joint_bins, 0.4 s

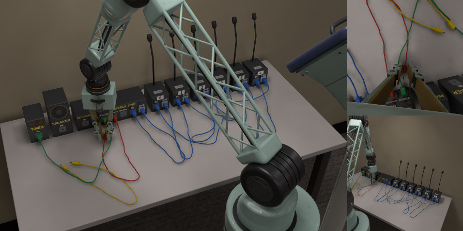R joints 62 43 109 0 28 50, 375 -651 27, 0 0 -100, 93 -38 0, 19. Torso joints 52. Base. Camera 625 729 1317, -28 -70 -65, -93 37 0

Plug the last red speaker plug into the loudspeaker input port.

128 128 128 128 128 128 2 128 128 128 128
